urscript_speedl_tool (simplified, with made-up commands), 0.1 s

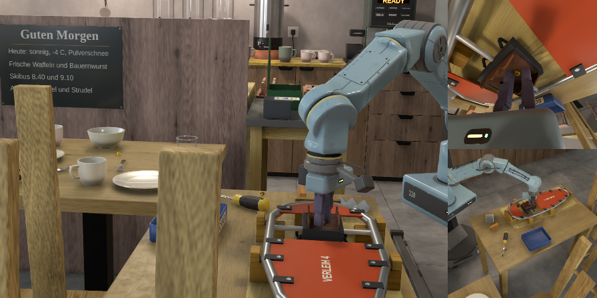R 181 370 1124, -1 100 -1, -61 -1 -79, 14. Base. Camera 445, 0 21 98, 100 -2 0

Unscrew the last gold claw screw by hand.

speedl(in_tool([-0.011, -0.007, 0.001, 0.00, 0.00, 2.07]), a=5)
rq_move(204)
set_base([0.000, 0.000, 0.00])
